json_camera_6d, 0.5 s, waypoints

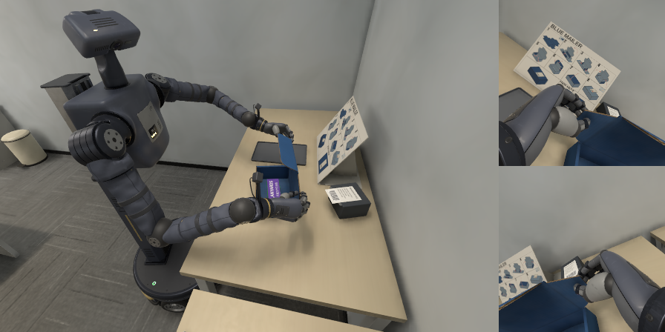R 167 96 741, 48 -22 85, 87 26 -42, 5, tips 15 35 124, 21 55 126, 4 55 126, -13 58 122, -27 59 109. L 179 -112 1005, 44 79 -44, -89 32 -32, 7, tips 15 -35 124, 21 -58 125, 4 -55 125, -12 -57 122, -28 -57 109. Base. Camera 721, -6 -78 -62
{"right": {"position": [0.167, 0.096, 0.741], "rotation": [0.129, -0.939, -0.320, 0.867, 0.264, -0.424], "gripper": 0.005, "thumb": [0.015, 0.035, 0.124], "index": [0.021, 0.055, 0.126], "middle": [0.004, 0.055, 0.126], "ring": [-0.013, 0.058, 0.122], "little": [-0.027, 0.059, 0.109]}, "left": {"position": [0.179, -0.112, 1.005], "rotation": [0.112, -0.530, -0.840, -0.892, 0.319, -0.320], "gripper": 0.007, "thumb": [0.015, -0.035, 0.124], "index": [0.021, -0.058, 0.125], "middle": [0.004, -0.055, 0.125], "ring": [-0.012, -0.057, 0.122], "little": [-0.028, -0.057, 0.109]}, "base": [0.000, 0.000, 0.000]}

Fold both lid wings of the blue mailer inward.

{"right": {"position": [0.167, 0.096, 0.741], "rotation": [0.130, -0.938, -0.320, 0.867, 0.264, -0.423], "gripper": 0.000, "thumb": [0.017, 0.050, 0.119], "index": [0.020, 0.048, 0.123], "middle": [0.004, 0.052, 0.124], "ring": [-0.013, 0.056, 0.121], "little": [-0.027, 0.051, 0.109]}, "left": {"position": [0.178, -0.112, 1.004], "rotation": [0.112, -0.531, -0.840, -0.892, 0.318, -0.320], "gripper": 0.000, "thumb": [0.016, -0.045, 0.121], "index": [0.021, -0.050, 0.124], "middle": [0.004, -0.051, 0.125], "ring": [-0.012, -0.057, 0.121], "little": [-0.027, -0.051, 0.109]}, "base": [0.000, 0.000, 0.000]}
